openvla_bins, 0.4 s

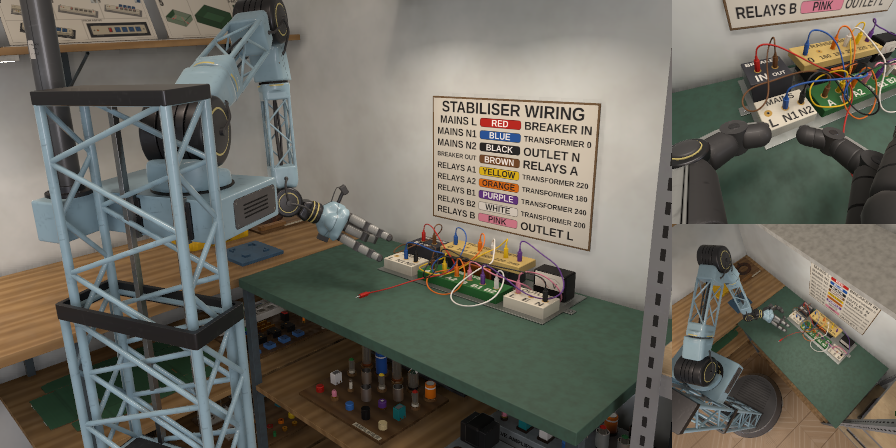R 105 35 1768, 88 35 33, 25 25 -93, 25, tips 0 -25 158, 30 125 157, 0 23 160, -30 125 157. Camera 1505, -5 -96 -29

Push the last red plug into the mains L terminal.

118 143 93 94 80 191 42 128 128 128 128 128 128 128 128 128 128 128 128
